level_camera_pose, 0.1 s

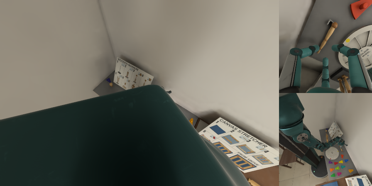R 177 846 374, 0 100 -1, -54 -1 -84, 42, tips 0 -29 152, 25 14 152, -25 15 152. Base. Head 75 64. Camera 1704, 0 90 45, 100 0 0
R544712343500600499446499416042t500500500i500500500m500500500 B500500500 E500500

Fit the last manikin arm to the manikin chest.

R544713343500600499446500416041i500499499
